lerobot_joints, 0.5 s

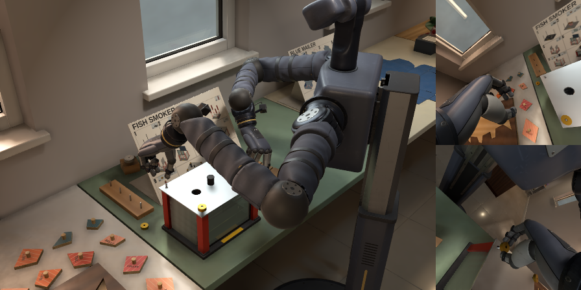R joints 76 13 -86 117 99 -62 -63, 265 111 202, 13 27 -95, -91 42 -1, 19, tips 15 30 124, 24 64 125, 6 63 125, -10 43 56, -22 42 51. L joints 58 93 -41 123 87 -68 22, 441 380 331, 0 -1 -100, -98 18 0, 22, tips 15 -28 124, 24 -66 125, 7 -66 125, -10 -40 66, -22 -39 60. Torso joints 759. Base. Camera -74 1307 1062, 30 -79 -53, -94 -35 -1
{"right_j1.pos": 75.7, "right_j2.pos": 12.9, "right_j3.pos": -86.0, "right_j4.pos": 116.5, "right_j5.pos": 99.4, "right_j6.pos": -62.5, "right_j7.pos": -62.7, "right_grip.pos": 20, "right_thumb_x.pos": 15.4, "right_thumb_y.pos": 29.7, "right_thumb_z.pos": 124.2, "right_index_x.pos": 24.1, "right_index_y.pos": 64.2, "right_index_z.pos": 125.3, "right_middle_x.pos": 6.3, "right_middle_y.pos": 62.8, "right_middle_z.pos": 124.9, "right_ring_x.pos": -10.0, "right_ring_y.pos": 43.2, "right_ring_z.pos": 55.6, "right_little_x.pos": -21.9, "right_little_y.pos": 42.0, "right_little_z.pos": 50.9, "left_j1.pos": 57.7, "left_j2.pos": 93.1, "left_j3.pos": -41.3, "left_j4.pos": 122.8, "left_j5.pos": 87.2, "left_j6.pos": -68.4, "left_j7.pos": 22.5, "left_grip.pos": 23, "left_thumb_x.pos": 15.3, "left_thumb_y.pos": -28.1, "left_thumb_z.pos": 124.2, "left_index_x.pos": 23.8, "left_index_y.pos": -65.5, "left_index_z.pos": 125.0, "left_middle_x.pos": 6.6, "left_middle_y.pos": -65.6, "left_middle_z.pos": 124.7, "left_ring_x.pos": -9.9, "left_ring_y.pos": -40.3, "left_ring_z.pos": 65.8, "left_little_x.pos": -21.5, "left_little_y.pos": -38.7, "left_little_z.pos": 59.8, "t1.pos": 758.8, "forward.pos": 0.0, "left.pos": 0.0, "turn_left.pos": 0.0}

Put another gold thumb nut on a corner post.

{"right_j1.pos": 74.6, "right_j2.pos": 13.0, "right_j3.pos": -87.0, "right_j4.pos": 116.3, "right_j5.pos": 98.2, "right_j6.pos": -61.9, "right_j7.pos": -63.3, "right_grip.pos": 4, "right_thumb_x.pos": 16.2, "right_thumb_y.pos": 37.7, "right_thumb_z.pos": 122.1, "right_index_x.pos": 22.7, "right_index_y.pos": 60.2, "right_index_z.pos": 124.1, "right_middle_x.pos": 6.2, "right_middle_y.pos": 58.6, "right_middle_z.pos": 123.9, "right_ring_x.pos": -10.4, "right_ring_y.pos": 42.8, "right_ring_z.pos": 55.7, "right_little_x.pos": -21.3, "right_little_y.pos": 41.5, "right_little_z.pos": 50.9, "left_j1.pos": 57.7, "left_j2.pos": 93.1, "left_j3.pos": -41.3, "left_j4.pos": 122.8, "left_j5.pos": 87.3, "left_j6.pos": -68.3, "left_j7.pos": 22.4, "left_grip.pos": 23, "left_thumb_x.pos": 15.3, "left_thumb_y.pos": -28.1, "left_thumb_z.pos": 124.2, "left_index_x.pos": 23.7, "left_index_y.pos": -64.9, "left_index_z.pos": 125.0, "left_middle_x.pos": 6.6, "left_middle_y.pos": -65.7, "left_middle_z.pos": 124.7, "left_ring_x.pos": -9.9, "left_ring_y.pos": -40.4, "left_ring_z.pos": 65.9, "left_little_x.pos": -21.3, "left_little_y.pos": -38.7, "left_little_z.pos": 59.8, "t1.pos": 758.8, "forward.pos": 0.1, "left.pos": 0.0, "turn_left.pos": 0.0}
